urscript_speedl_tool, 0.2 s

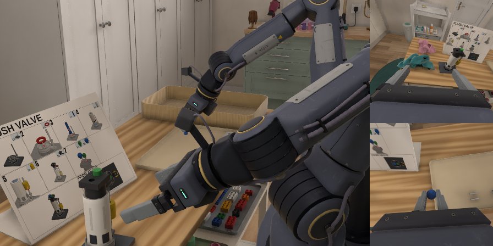R 0 493 1318, -46 86 21, 42 0 91, 24. L -65 369 666, -77 52 37, 39 -8 92, 110. Base. Camera 670, 0 35 94, 100 1 0

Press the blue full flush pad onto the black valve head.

speedl(in_tool([0.046, -0.226, -0.050, 0.35, 0.00, -0.61]), a=5) # right
rq_move(223) # right
speedl(in_tool([0.000, 0.000, 0.000, 0.00, 0.00, 0.00]), a=5) # left
rq_move(0) # left
set_base([0.000, 0.000, 0.00])
